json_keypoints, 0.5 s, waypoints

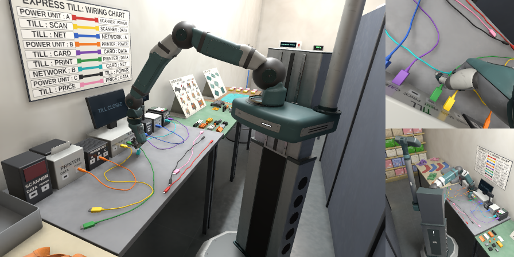R 432 -438 838, 27 -54 -80, -36 71 -60, 0, tips 54 52 113, 20 45 119, 5 37 70. Base. Camera 757 590 1343, -51 -78 -36, -85 53 5
{"arm": {"points": [398.8, -373.4, 934.1, 435.4, -445.1, 844.5, 428.2, -430.9, 832.4], "thumb": [54.4, 52.4, 112.7], "index": [20.0, 44.9, 119.1], "middle": [5.4, 36.5, 70.2]}, "base": [0.0, 0.0, 0.000]}

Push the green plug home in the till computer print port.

{"arm": {"points": [401.5, -378.0, 934.7, 438.1, -449.7, 845.2, 430.8, -435.5, 833.1], "thumb": [53.4, 53.3, 112.8], "index": [19.6, 44.3, 118.6], "middle": [5.2, 36.7, 70.3]}, "base": [0.2, 0.0, 0.000]}
